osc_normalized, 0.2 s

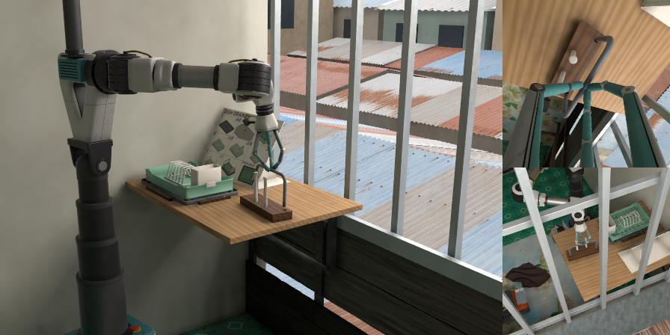R 550 -273 159, 14 -4 -99, 95 -28 14, 5, tips 0 -13 198, 5 5 197, -4 5 196. Base. Camera -1052 -1757 751, 69 68 -26, 70 -71 0

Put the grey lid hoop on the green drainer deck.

[0.006, 0.109, 0.225, -0.007, 0.009, 0.074, 1.00, 0.000, 0.000, 0.000, 0.000, 0.000, 0.000, 0.000, 0.000, 0.000, 0.000, 0.000, 0.000]
